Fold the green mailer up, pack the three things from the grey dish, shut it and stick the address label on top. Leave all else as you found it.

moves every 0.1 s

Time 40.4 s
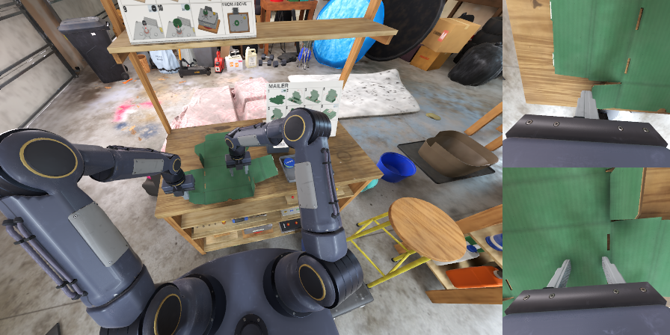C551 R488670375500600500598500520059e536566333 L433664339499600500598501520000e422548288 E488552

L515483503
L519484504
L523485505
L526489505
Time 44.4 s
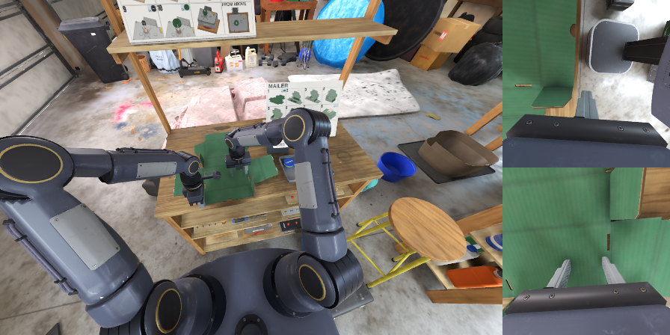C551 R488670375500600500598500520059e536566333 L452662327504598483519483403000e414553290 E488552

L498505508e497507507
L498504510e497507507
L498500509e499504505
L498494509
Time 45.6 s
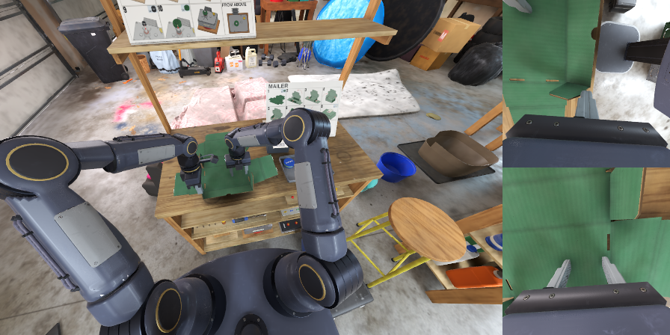C551 R487670375500600501598500519059e536567333 L450653340504598482519482404000e414555292 E488552

L497494518
L497495519
L497497520
L496500523
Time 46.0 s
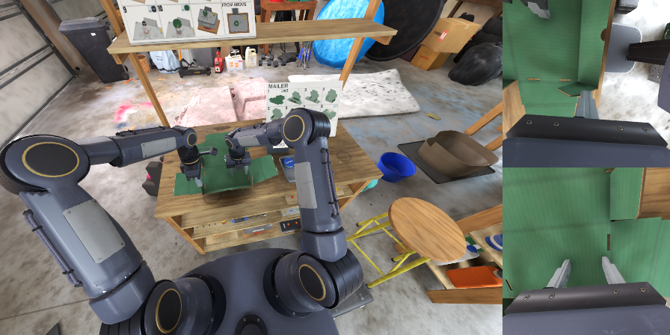C551 R487670375500600501598500519059e536567333 L448651347504598482519482404000e415557295 E488552

L495503524501500501500
L495506525
L496508525
L495511524
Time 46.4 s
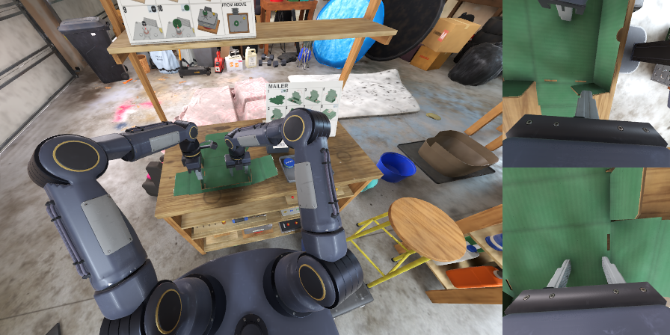C551 R487670375500600500598500519059e536567333 L446654358503598483519482404000e416562302 E488552

L496512521
L497512514
L498509509501501500540
L499495508500501500540
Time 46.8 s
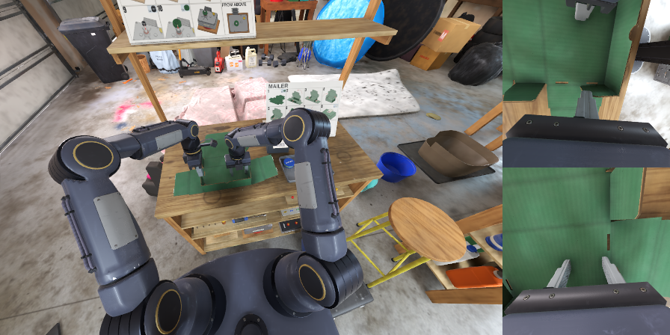C551 R487670375500600500598500519059e536566333 L445656363503598483519483403000e417567306 E488552

L498483511500500500540
L498479517500500500540
R501515498 L497483522501500500540
L497492523503500501540
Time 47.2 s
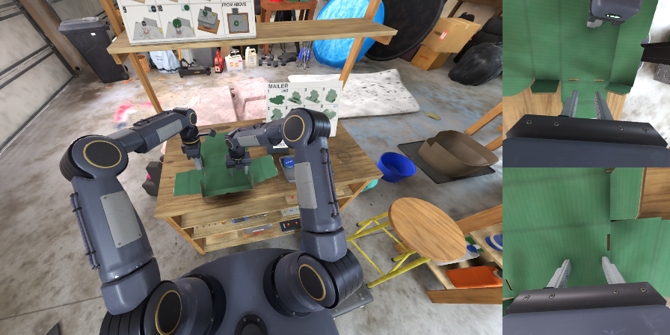C551 R487670375500600500598500519059e536566333 L444649371503599484519483403038e420569308 E488552

L496498521505500501540
L496501520506500501540
L496501521507500501540
L496501521507500502536
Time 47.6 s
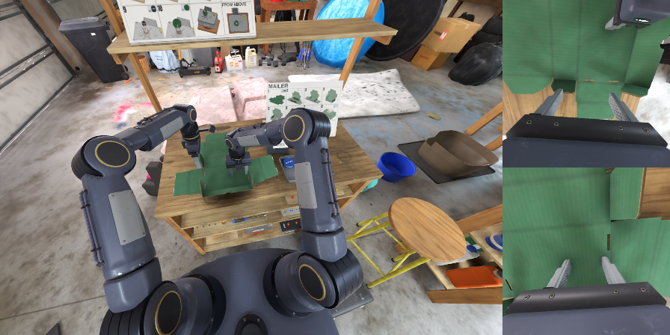C551 R487670375500600500598500519059e536566333 L442649380502600492519492402095e422571311 E488552

L496501520507500502500
L497505518506500501500
L497509515504500501500
L498513510
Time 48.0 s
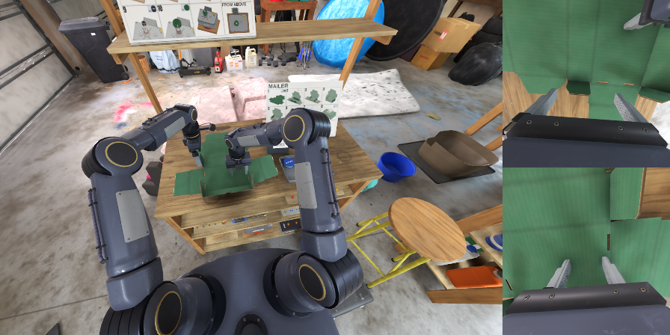C551 R487670375500600500598500519059e536566333 L440652387500600499519499402110e423574313 E488552

L499515505501500500500
L499511502
L500504500
hold
hold
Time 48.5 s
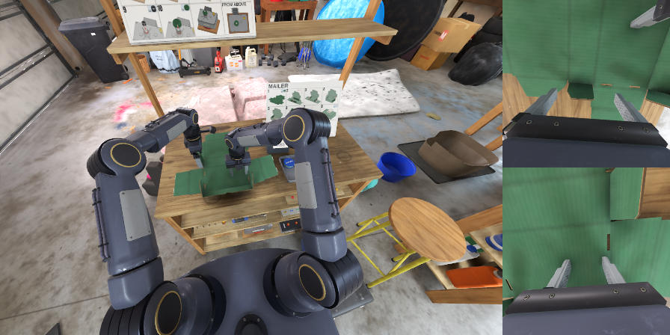C551 R487670375500600500598500519059e536566333 L440655388500600500519500402110e424577315 E488552

hold
hold
L500500499
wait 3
L500508498
L500516495500499500500
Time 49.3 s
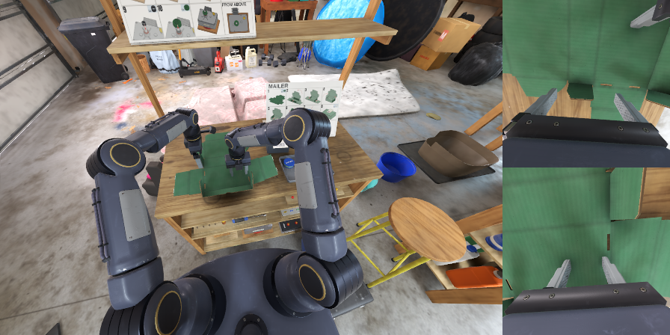C551 R487670375500600500598500519059e536566333 L440656388500600500519500402110e423577315 E488552

L500517492
L501510491e492500496
L502500491e493495493
L502491491
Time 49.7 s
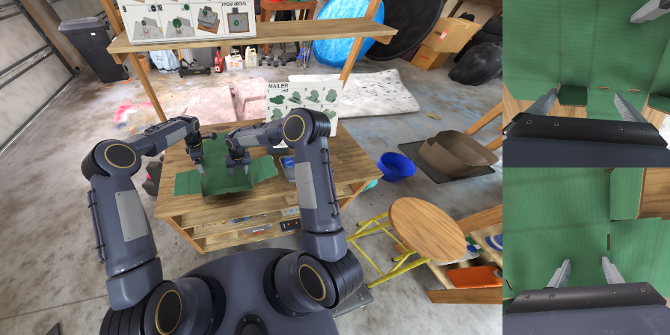C551 R487670375500600500598500520059e536566333 L441661384500600500520500402110e421576313 E488552

L502485489496500499500
L503485486492500498500
L504485484490500498500
L504486482490500498500
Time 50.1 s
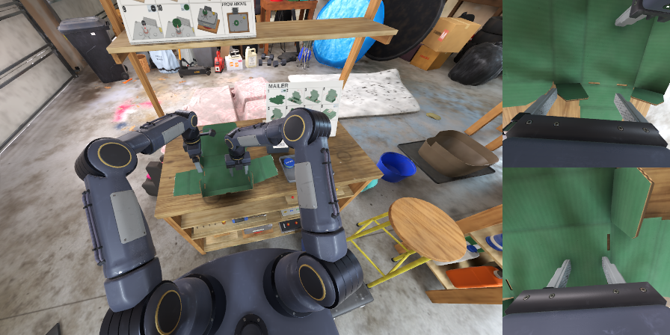C552 R487670375500600500598500520059e536566332 L441654380502600493520493402110e421574312 E488552

L505488480490500498500
L505490479491500499500
L505494478491501499500
L505497478491501498500
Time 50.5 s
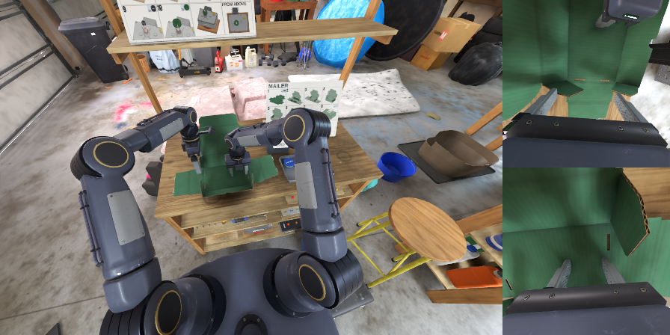C551 R487670375500600500598500520059e536566333 L443650373503598482520482404110e421571311 E488552

L505501478
L504504477
L504507476
L504509477
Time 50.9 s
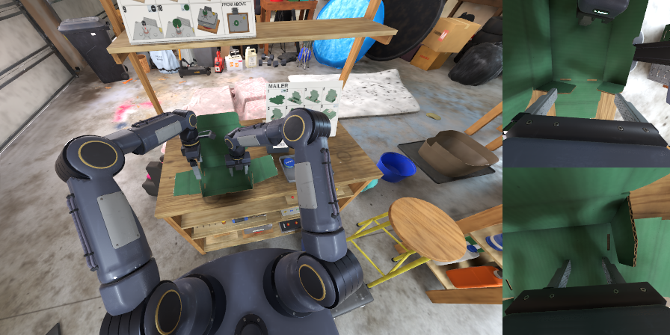C551 R487670375500600501598500520059e536566333 L445650364504598479519478404110e418567307 E488552

L504510479501500501500
L504510480505500501500
L503510486508500501500
L501508494510500502500
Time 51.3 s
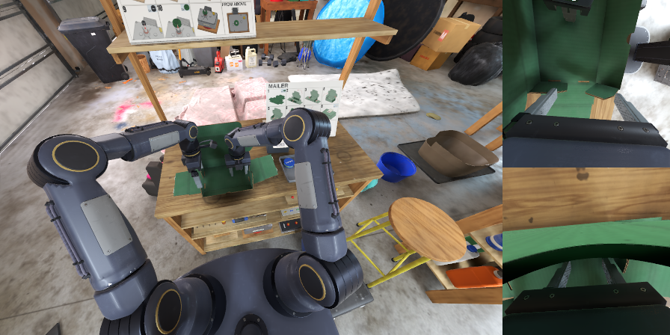C551 R487670375500600501598500520059e536566333 L446653357503599487520487403110e416561301 E488552

L499503503508500502500
L498499510505500501500
L497500515504500501500
L497501515504500501500
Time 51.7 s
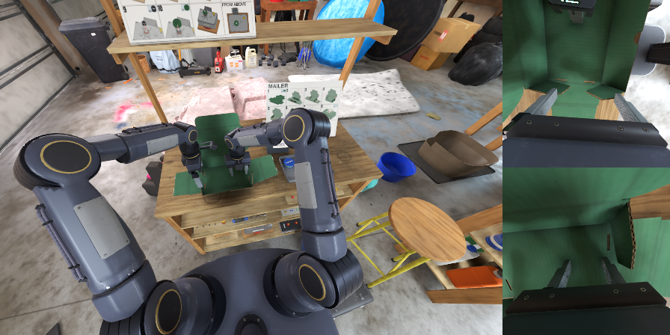C551 R487670375500600501598500520059e536566333 L446653361500600497520497402110e416559299 E488552

L497502515
L497503515502500500480
L498506509
L499509503499500500460
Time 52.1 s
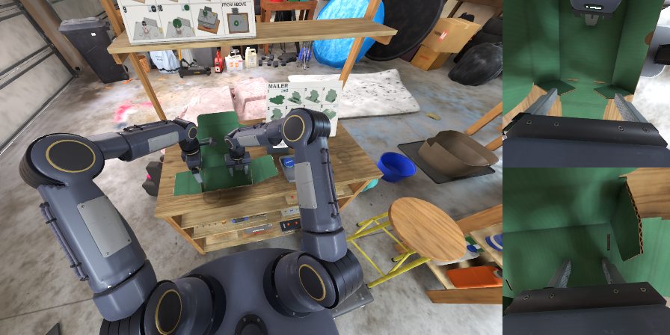C551 R487670375500600501598500520059e536567333 L445652366500600502520502402110e417560300 E488552

L500511500
L500513500498500500460
L499515500498500499460
L499515500499500499469
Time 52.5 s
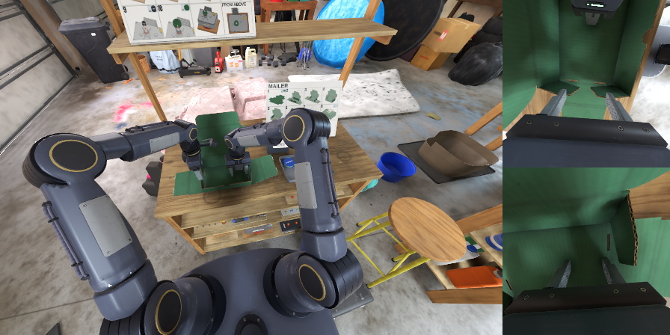C551 R487670375500600501598500520059e535566333 L445653366500600501520501402068e417561301 E488552

L499513500499500500500
hold
hold
R501494498499500500471 L500512498493500499476
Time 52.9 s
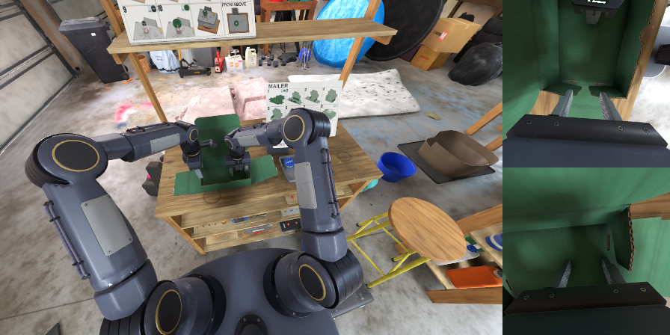C551 R487670375500600501598500520059e535566333 L445654366500600501520501402051e417561301 E488552

R501474498 L500514497488500498500
R500455500 L500510498491500498500
R502448499
R514458501500500501460 L500506499
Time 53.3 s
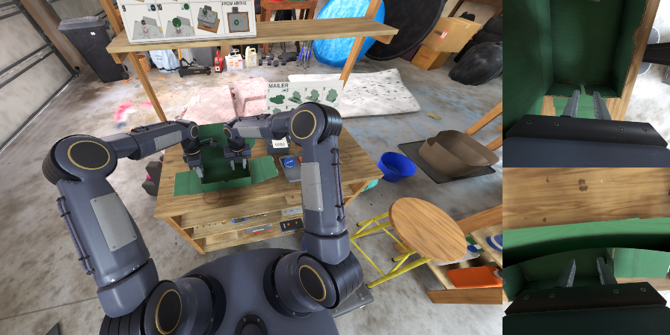C552 R488655374500600500598500520034e539559327 L445656364502599489520489403026e418565304 E488552

R528472505499500502466
R539486508499500503500
R546493510499500504500
R547501509499500504500
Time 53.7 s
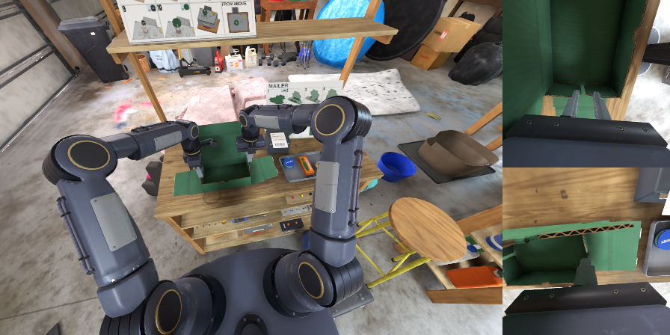C552 R503647377495600499598505520000e551555324 L445656364502599489520489403026e418565304 E488552

R548505509499500504500e534502498
R547508508499500504500
R547509509500500504500
R543514508500500503500
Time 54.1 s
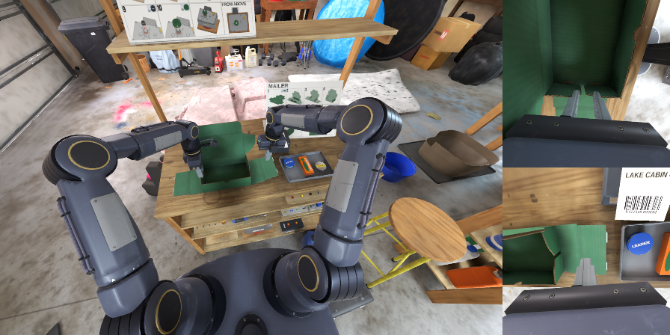C552 R523650382489599498597511520000e565556322 L445656364502599489520489403026e417565304 E488552

R539521507499500503500
R528533505
R513539502
R498528499
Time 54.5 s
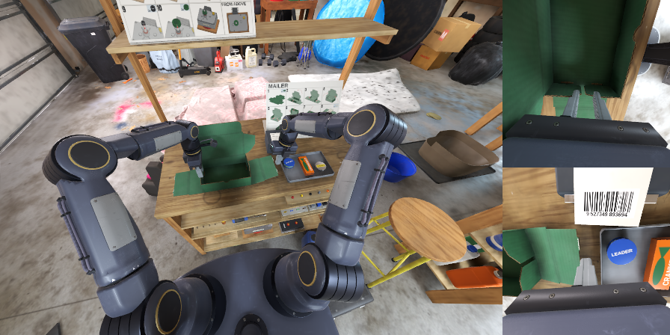C552 R535663384486599497597514520000e570562326 L445656364502599489520489403026e417565304 E488552

R487507497
R485488496
R486479496
R483477495
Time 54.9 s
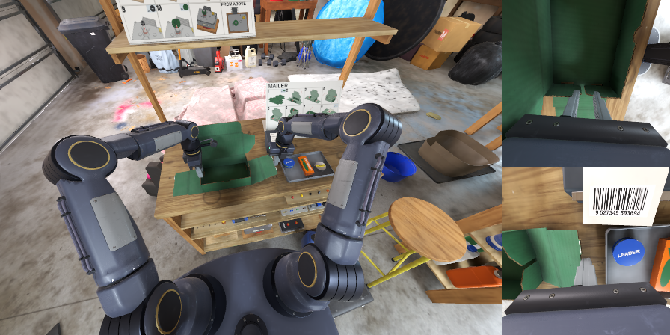C552 R531661383487599498597513519000e568560325 L445656364502599489520489403026e417565304 E488552

R480477495
R478479495
R477480495
R477483495
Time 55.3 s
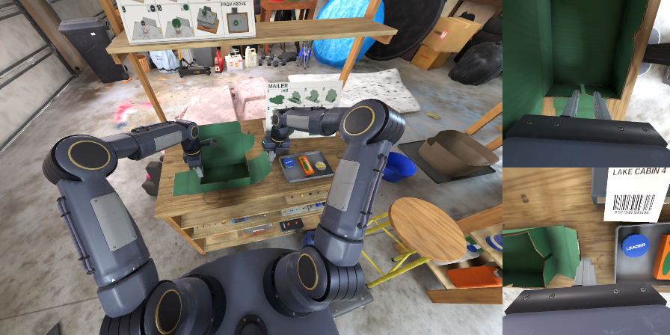C552 R524652382487599498597513519000e565556323 L445656365502599490520490403027e417565304 E488552

R476485494
R475487494
R475487494
R476490494500500499500
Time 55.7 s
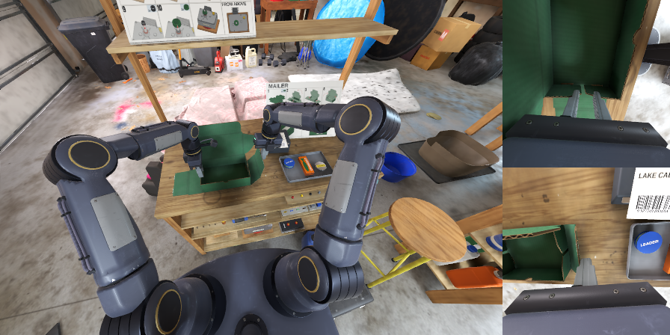C552 R515646380486599497597514519000e561554322 L445656365502599490520489403026e417565304 E488552

R475492494501500497500
R476494494502500492500
R478496495502500488500e473501503
R485498497502500491500
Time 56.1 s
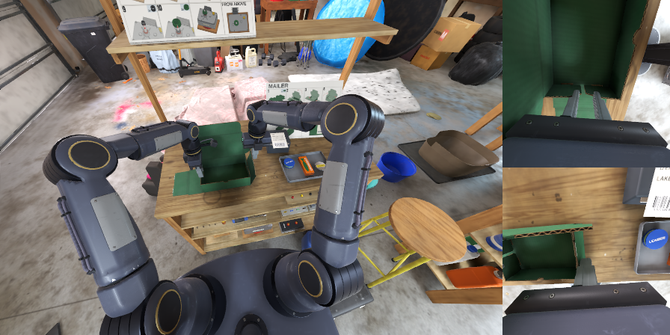C552 R505643378497600499598503520000e552553322 L445656365502599490520489403026e417565304 E488552

hold
R500500499
hold
L500499499
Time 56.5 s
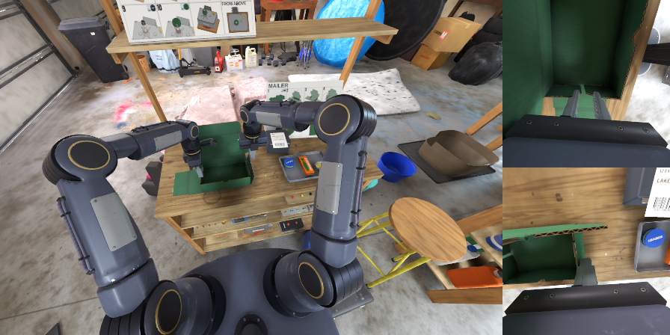C552 R504643378500600501598500520000e550553322 L445656364502599490520489403026e417565304 E488552

hold
hold
hold
L500499499
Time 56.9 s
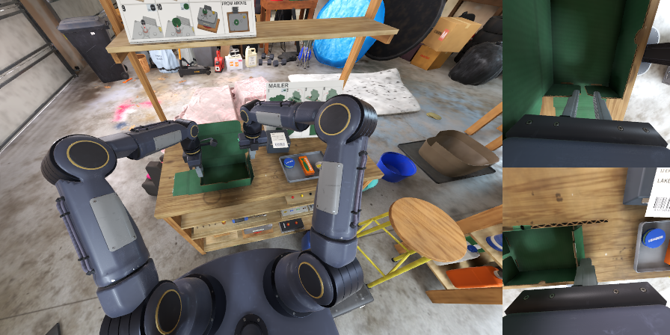C552 R504643377500600500598500520000e551553322 L445656364502599489520489403027e418565304 E488552

hold
hold
hold
L500499499
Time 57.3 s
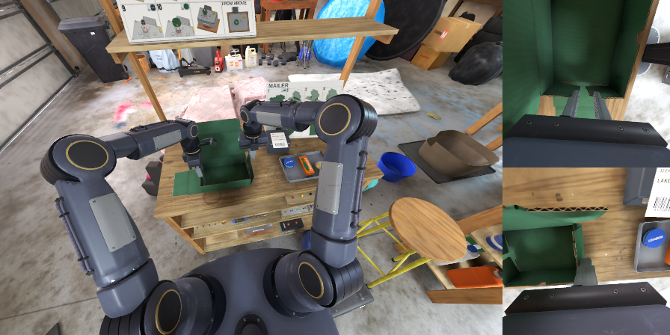C552 R504643377500600501598500520000e551553322 L445655364502599489520489403027e418565303 E488552

hold
hold
hold
hold
R493501497500500500540 L501506499501500500503
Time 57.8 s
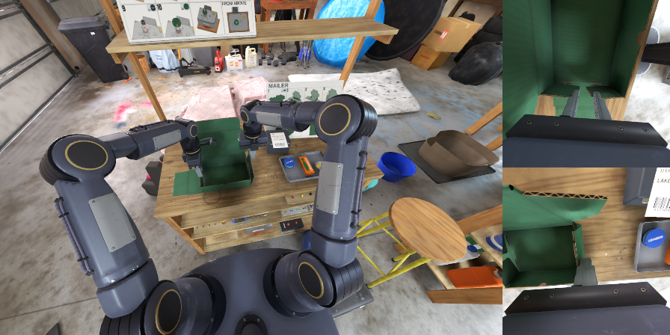C552 R504643377500600501598500520000e551553322 L445655364502599489520489403027e418564303 E488552

R486502496500500500540 L501510500
R486504496500499500540 L500510499
R490506498500500500540
R492508499499500500540
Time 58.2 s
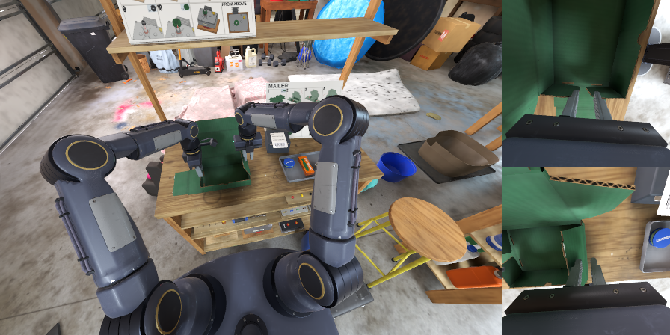C552 R499645377500600501598500520023e547554324 L445655365502600491520491403028e417565304 E488552

R492509498500500500540
R493512499500500500537
R495516499500500501518
R497519499
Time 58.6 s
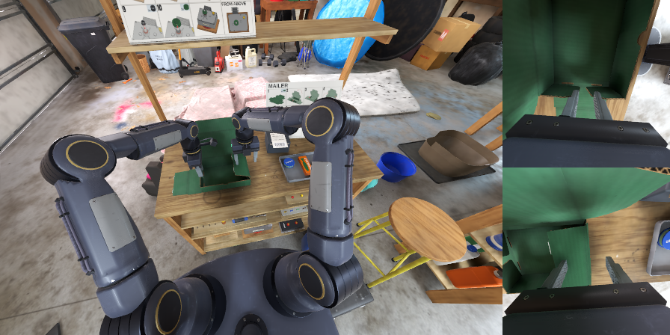C552 R496650376500600500598500520074e545557326 L445655365502600491520490403028e417565304 E488552

R498520499500500500480
R498521499
R498522499500500499486
R499523499
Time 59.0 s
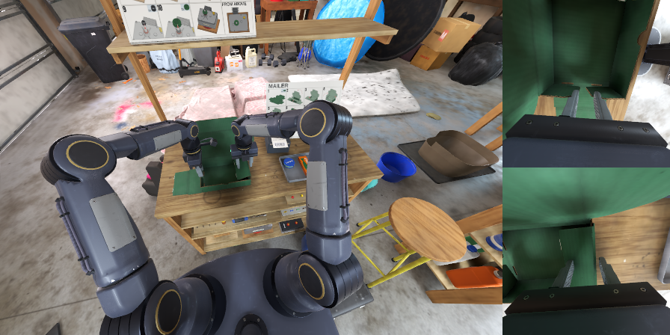C551 R495658376499600500598501520044e543560328 L445655365502600491520491403028e418565304 E488552

R502523500500500499493
R504519500
R506522501500500499490
R508524501500500498490
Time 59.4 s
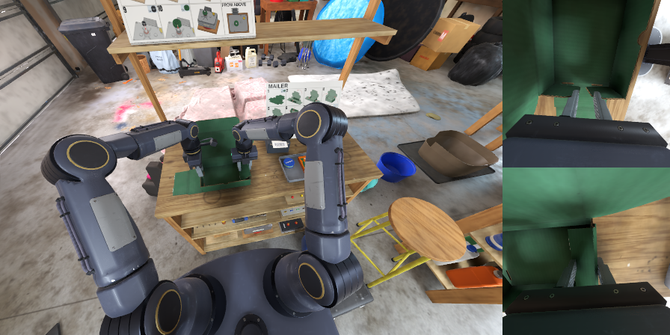C551 R495662377498600500598501520037e542562331 L445655366502600492520491402028e417565305 E488552

R510523501500500498490
R511521502499500498490
R512518502499500497490
R512516502500500497490
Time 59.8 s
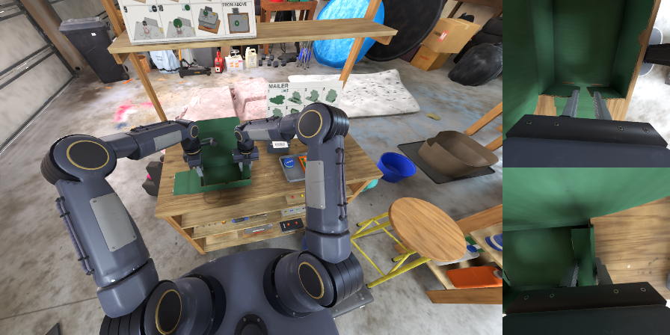C551 R496663377498600500598502520031e544562331 L445655366502600492520492402027e418565305 E488552

R512515502500500497490
R512515502500500497490
R512514502500500497490
hold
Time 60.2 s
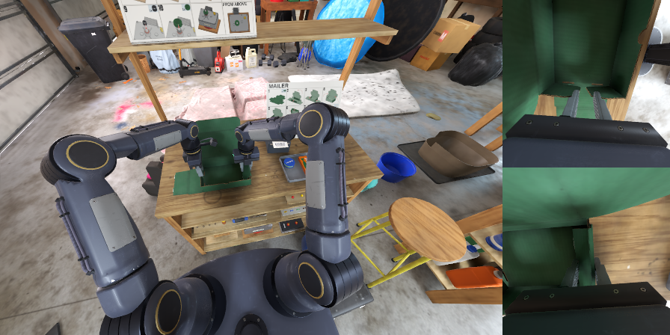C551 R496664377497600500598503520027e544562331 L445655366502600492520491402027e418565305 E488552

hold
R511513502500500497490
hold
R510512502500500497490
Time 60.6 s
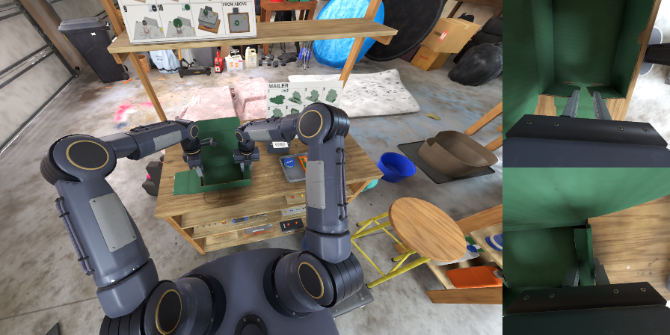C551 R497664377497600500598502520025e544562331 L445655366502600492520491402027e418565305 E488552

R510511502500500497490
R510511502500500497490
hold
R509510501
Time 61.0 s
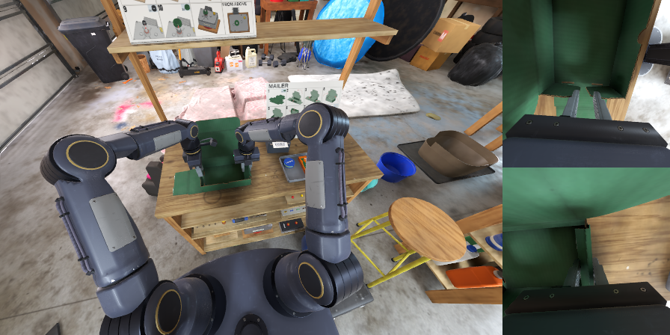C551 R497665377498600500598502520022e544562331 L445655365502600491520491402027e418565305 E488552

R509510501500500498490
hold
R508509501500500497490
R507509501500500497490
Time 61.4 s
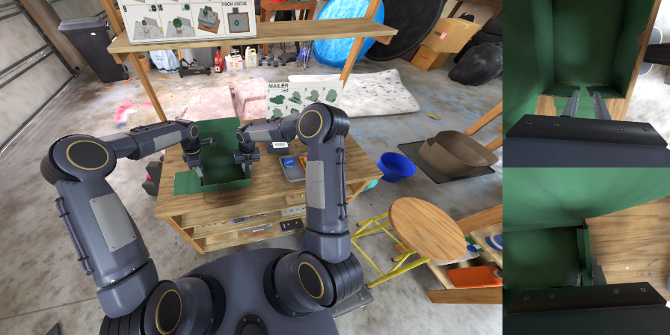C551 R497665377498600500598502520018e544562331 L445656365502600491520491403026e418565304 E488552

R507508501500500498491
R506508501500500498492
R507507501500500498492
R508505501
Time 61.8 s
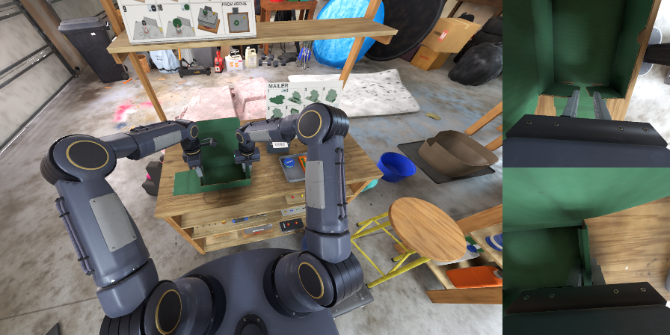C551 R498665377498600500598501520015e544562331 L445656365502600491521491403026e418565304 E488552

R508503501
hold
hold
R507503501
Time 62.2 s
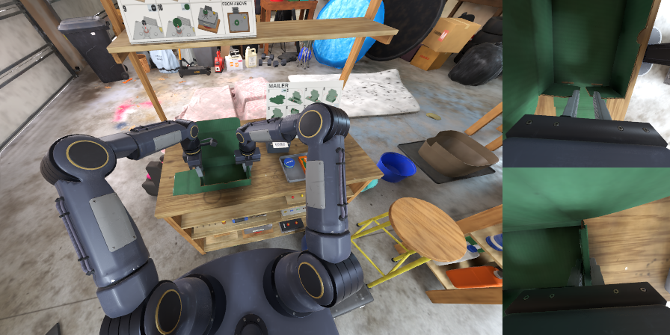C551 R498665377498600500598501520013e544562331 L445656365502600491520491403026e418565304 E488552

hold
hold
hold
R506502501500499498490
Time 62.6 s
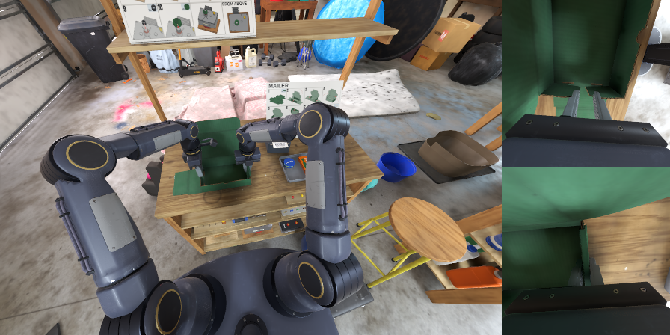C551 R498665377499600500598501520012e544562331 L445656365502600491520491403026e418565304 E488552

hold
R505502501500500499495
R505502501500500499495
R505502501500500500497
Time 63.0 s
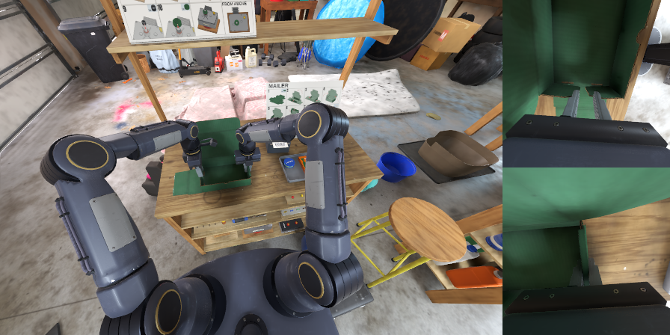C551 R498666377500600500598500520008e544562330 L445656365502600491520491403026e418565304 E488552

R504505500
R504509500
R503514500
R502518500
R502520500
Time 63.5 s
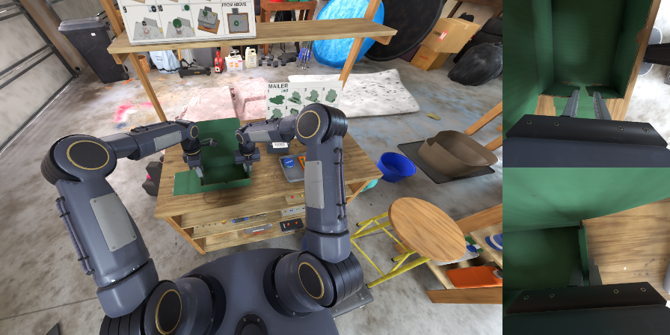C551 R498666378500600501598500520009e543563332 L445656365502600491521491403027e418565305 E488552

R502520500499500500522
R502515500
R502493501
R500489500
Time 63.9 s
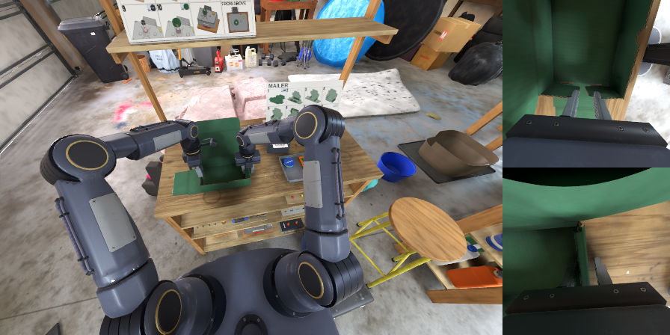C552 R498669377500600499598500520031e543564332 L445655365502600490521490403027e418565304 E488552

hold
R501488499
R501476499
R501467499
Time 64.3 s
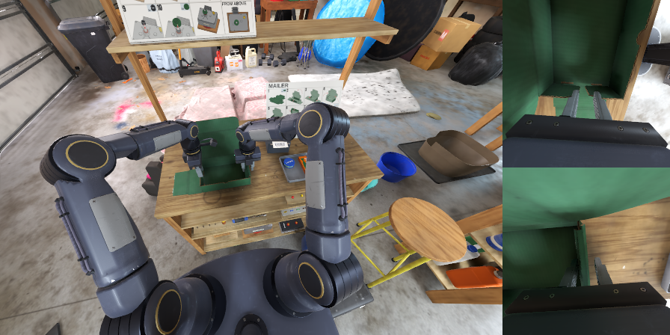C552 R498663377500600500598500520031e544561329 L445656365502600491521490403027e418565304 E488552

R501465500e508488490
R507473501e510492493
R516489503
R516501503
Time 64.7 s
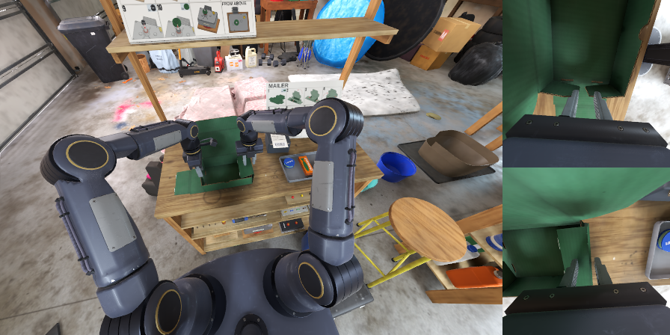C552 R502652377500600500598500520031e548557326 L445655365502600491520490403029e418565304 E488552

R508507501
R501510499
R500512499
R500513499
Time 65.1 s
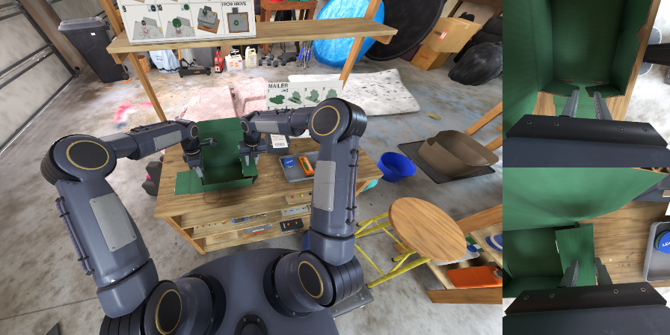C551 R503654378499600500598501520031e549557327 L445656365502600491520491403029e418565304 E488552

hold
hold
R502507499500500498525
R501502499
